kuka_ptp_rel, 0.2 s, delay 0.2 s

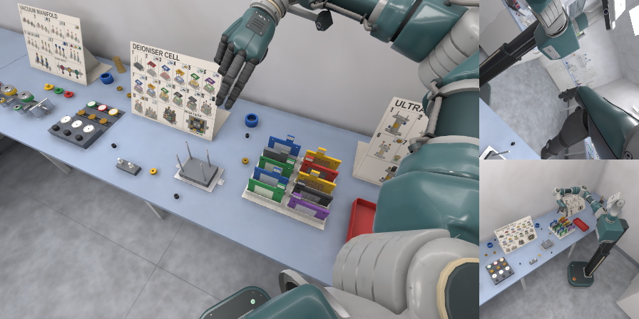R joints 105 63 -98 89 -26 94 69, 451 -193 436, 5 46 -89, -71 64 29, 96, tips 15 -12 123, 24 105 124, 6 106 125, -10 40 66, -21 39 59. Torso joints 808. Base. Head -27 55. Camera 118 -38 719, 51 -26 -82, -45 -89 0

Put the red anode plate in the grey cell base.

PTP_REL {A1 -2.53, A2 3.86, A3 1.31, A4 -1.69, A5 -7.77, A6 4.19, A7 -1.90}
SET_torso({t1 1.8})
